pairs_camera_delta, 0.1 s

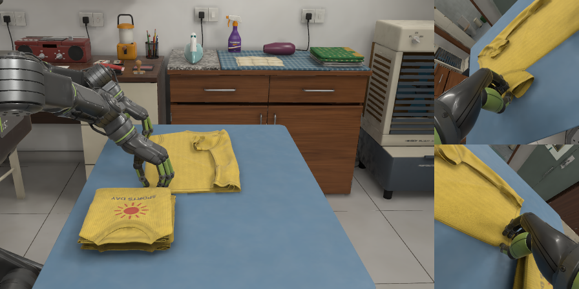R -160 96 1097, -2 93 38, 100 0 5, 19, tips 15 31 124, 21 64 124, 4 66 125, -12 63 122, -28 64 110. L -253 -14 1371, -2 93 38, -100 0 -6, 2, tips 17 -45 118, 21 -59 122, 4 -64 123, -12 -65 122, -28 -67 109. Base. Camera 517, 2 -93 -37

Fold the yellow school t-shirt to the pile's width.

R: position x=+1 y=+2 z=+1 rotation rx=-0.1 ry=-0.2 rz=+0.5 grip=-19 thumb thumb_x=+3 thumb_y=+25 thumb_z=-10 index index_x=-1 index_y=-14 index_z=-4 middle middle_x=+0 middle_y=-7 middle_z=-2 ring ring_x=+0 ring_y=-1 ring_z=+0 little little_x=+0 little_y=-1 little_z=+0 | L: position x=+2 y=+2 z=+1 rotation rx=+0.0 ry=-0.1 rz=+0.1 grip=-2 thumb thumb_x=+2 thumb_y=-11 thumb_z=-4 index index_x=-1 index_y=+9 index_z=-2 middle middle_x=+0 middle_y=+6 middle_z=-1 ring ring_x=+0 ring_y=+4 ring_z=+0 little little_x=+0 little_y=+4 little_z=+0 | base forward=+0 left=+0 turn_left=+0.0
